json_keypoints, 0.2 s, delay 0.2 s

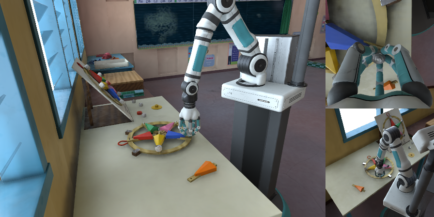R 383 -140 57, 0 0 -100, 7 100 0, 24, tips 0 -22 146, 17 -6 146, 10 15 146, -12 16 146, -22 -7 146. Base. Camera 1126 566 610, -58 -72 -37, -77 64 -5
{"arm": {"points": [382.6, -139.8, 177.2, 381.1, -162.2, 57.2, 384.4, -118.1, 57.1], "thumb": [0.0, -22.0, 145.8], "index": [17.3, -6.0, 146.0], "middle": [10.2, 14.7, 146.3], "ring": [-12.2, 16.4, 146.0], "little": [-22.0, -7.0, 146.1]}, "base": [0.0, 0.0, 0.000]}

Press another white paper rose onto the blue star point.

{"arm": {"points": [380.9, -140.6, 176.2, 380.0, -155.6, 56.2, 382.1, -126.2, 56.1], "thumb": [0.0, -10.6, 140.4], "index": [1.3, 0.7, 136.0], "middle": [0.1, -0.4, 136.4], "ring": [-2.2, 1.3, 136.2], "little": [-5.1, -0.7, 136.6]}, "base": [0.0, -0.1, 0.000]}
